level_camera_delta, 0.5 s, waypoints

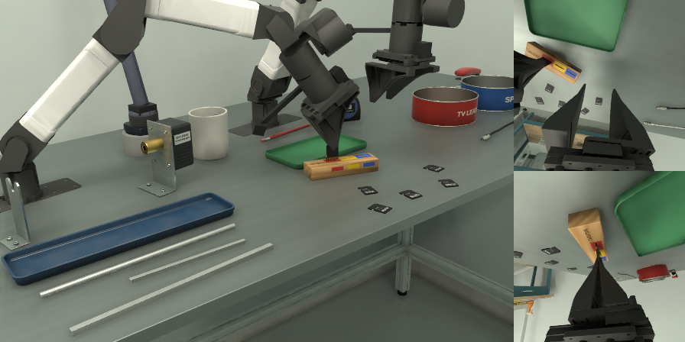R 126 348 1022, 55 82 16, -28 0 96, 1. L 233 279 1108, -6 100 -1, 79 5 61, 45. Camera 1256, -1 36 93, 100 4 0

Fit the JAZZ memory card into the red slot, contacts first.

R499502500501501500499 L500500500500500500500
